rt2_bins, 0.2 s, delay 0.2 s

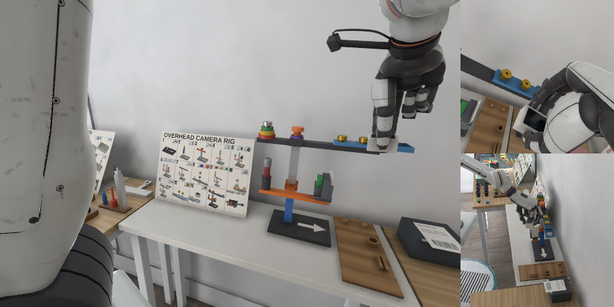R 657 -179 372, 8 -7 -99, 99 7 8, 37, tips 21 36 176, 33 94 178, 9 95 177, -15 61 79, -32 59 72. Camera 74 -211 481, 72 62 -31, 65 -76 1

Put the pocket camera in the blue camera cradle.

0 159 120 133 127 127 147 214 128 128 128 128 128 128 128 128 128 128 128 128 128 128 128
